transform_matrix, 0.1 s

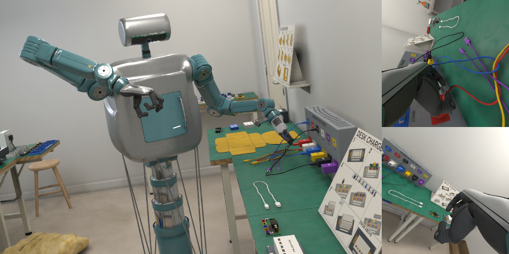R 424 -150 1171, 18 19 -97, 68 68 26, 18, tips 17 24 106, 17 70 108, 7 44 74. L 280 534 879, 22 44 -87, -89 45 0, 11, tips 17 -28 106, 17 -65 107, 6 -43 74. Base. Camera 1900 -671 1424, -90 40 -20, 43 89 -15
right matrix: -0.708 0.682 0.184 0.424 0.706 0.683 0.186 -0.150 0.000 0.262 -0.965 1.171; gripper: 0.018; thumb: 0.017 0.024 0.106; index: 0.017 0.070 0.108; middle: 0.007 0.044 0.074
left matrix: -0.395 -0.891 0.223 0.280 -0.775 0.453 0.439 0.534 -0.493 0.000 -0.870 0.879; gripper: 0.011; thumb: 0.017 -0.028 0.106; index: 0.017 -0.065 0.107; middle: 0.006 -0.043 0.074
base: 0.000 0.000 0.000

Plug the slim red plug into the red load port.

right matrix: -0.708 0.682 0.184 0.424 0.707 0.683 0.186 -0.150 0.001 0.262 -0.965 1.171; thumb: 0.016 0.024 0.106
left matrix: -0.453 -0.874 0.177 0.248 -0.805 0.486 0.340 0.548 -0.383 0.012 -0.923 0.885; gripper: 0.010; index: 0.018 -0.065 0.107; middle: 0.006 -0.044 0.074
